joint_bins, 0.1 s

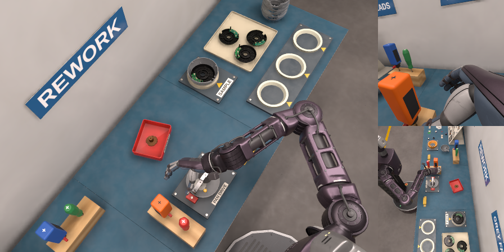R joints 83 45 -81 122 52 -46 102, 487 29 190, -2 74 -67, 100 7 5, 66, tips 12 0 105, 17 78 105, 3 78 106, -11 79 102, -23 80 90. Torso joints 584. Base. Camera 254 180 1177, 31 -29 -91, -76 -65 -4

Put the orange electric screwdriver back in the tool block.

done
